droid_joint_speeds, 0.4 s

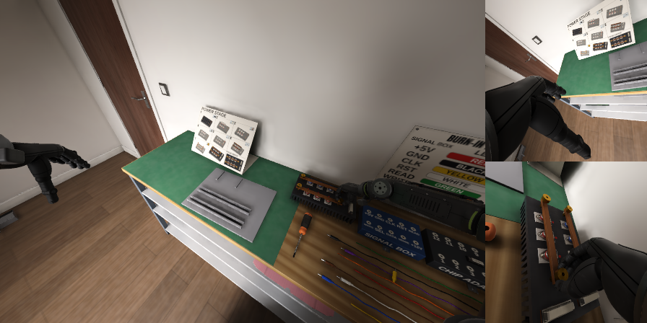R joints 64 78 -93 80 102 -26 -19, 499 -491 81, -2 -1 -100, 98 21 -2, 12, tips 11 27 104, 20 53 106, 5 51 104, -8 33 50, -18 33 45. L joints 156 84 -130 127 86 -80 42, 425 331 404, 0 0 -100, -100 0 0, 81, tips 13 10 103, 18 -89 104, 3 -90 105, -11 -90 102, -24 -88 86. Torso joints 837. Base. Camera 136 -11 664, 75 -10 -65, -13 -99 0

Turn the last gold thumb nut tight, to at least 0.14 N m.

[-0.11, -0.05, 0.15, 0.41, -2.01, -0.78, 3.08, 1.00, 0.000, 0.000, 0.000, 0.000, 0.000, 0.000, 0.000, 0.000, 0.000, 0.000, 0.002, -0.002, 0.000, 0.002, 0.000, 0.00, 0.01, 0.00, 0.00, 0.00, 0.00, -0.01, 0.00, 0.000, 0.000, 0.000, 0.000, 0.000, 0.000, 0.000, 0.000, 0.000, 0.000, 0.000, 0.000, 0.000, 0.000, 0.000, 0.000, 0.000, 0.000, 0.000]
